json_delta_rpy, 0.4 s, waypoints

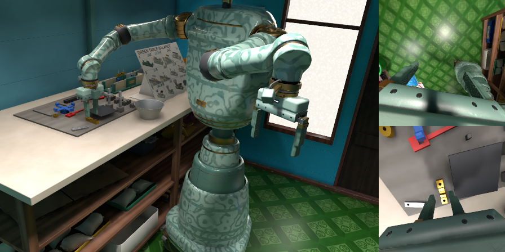R 487 -337 53, -1 -2 -100, -96 -29 2, 34. L 410 554 269, 0 0 -100, 0 -100 0, 110. Base. Camera 1045 972 603, -60 -70 -39, -77 63 7

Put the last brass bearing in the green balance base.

{"right": {"position": {"x": -1.9, "y": -1.0, "z": -26.4}, "rotation": {"roll": 1.1, "pitch": -0.7, "yaw": -0.1}}}
